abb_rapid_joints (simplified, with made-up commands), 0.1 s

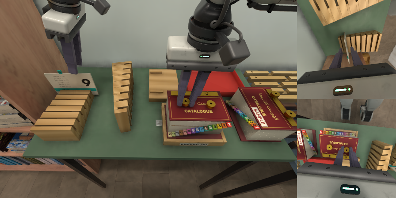R joints 112 32 -96 110 -70 89 -100, 389 -101 127, 0 0 -100, 6 100 0, 21. L joints 117 30 -108 84 103 -100 -41, 511 230 151, 1 26 -97, -100 1 -1, 34. Torso joints 256. Base. Head 0 50. Camera 147 0 420, 64 0 -77, 0 -100 0
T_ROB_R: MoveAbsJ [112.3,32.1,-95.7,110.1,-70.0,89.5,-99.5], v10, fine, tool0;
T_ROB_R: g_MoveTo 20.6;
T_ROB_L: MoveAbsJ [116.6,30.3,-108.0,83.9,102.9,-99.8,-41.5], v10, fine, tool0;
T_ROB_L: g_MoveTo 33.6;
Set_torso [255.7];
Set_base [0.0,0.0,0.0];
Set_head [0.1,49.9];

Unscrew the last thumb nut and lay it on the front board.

T_ROB_R: MoveAbsJ [112.3,32.2,-96.6,110.5,-70.3,88.5,-90.5], v50, fine, tool0;
T_ROB_R: g_MoveTo 0.0;
Set_base [-0.1,0.0,0.0];
